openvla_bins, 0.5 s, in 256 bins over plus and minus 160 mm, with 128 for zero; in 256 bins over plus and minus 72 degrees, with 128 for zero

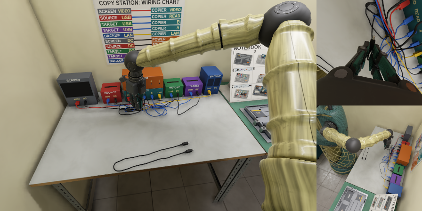R -108 -10 784, -6 73 68, 65 -49 58, 11. Base. Head -18 40. Camera 1412, 0 -77 -64

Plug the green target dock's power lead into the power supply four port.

181 88 158 128 174 166 19 128 128 128 128 128
